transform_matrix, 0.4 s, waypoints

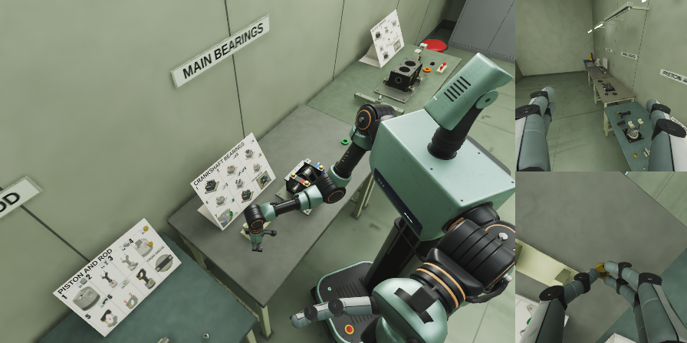R 522 -221 100, 0 0 -100, 41 91 0, 7, tips 0 -12 145, 12 13 146, -12 11 147. L 557 350 877, 95 25 -17, 25 -97 -6, 126, tips 0 75 145, 12 -74 147, -12 -74 147. Base. Camera 638 370 1315, -15 -62 -77, -95 32 -7
right matrix: -0.914 0.406 -0.002 0.522 0.406 0.914 0.005 -0.221 0.004 0.004 -1.000 0.100; gripper: 0.007; thumb: 0.000 -0.012 0.145; index: 0.012 0.013 0.146; middle: -0.012 0.011 0.147
left matrix: 0.175 0.249 0.953 0.557 -0.013 -0.967 0.255 0.350 0.984 -0.057 -0.166 0.877; gripper: 0.126; thumb: 0.000 0.075 0.145; index: 0.012 -0.074 0.147; middle: -0.012 -0.074 0.147
base: 0.000 0.000 0.000

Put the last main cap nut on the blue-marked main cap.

right matrix: -0.943 -0.332 -0.005 0.528 -0.332 0.943 0.002 -0.223 0.004 0.004 -1.000 0.143; gripper: 0.000; thumb: 0.000 -0.006 0.142; index: 0.012 0.007 0.144; middle: -0.012 0.004 0.144
left matrix: 0.174 0.249 0.953 0.557 -0.013 -0.967 0.255 0.351 0.985 -0.057 -0.165 0.877
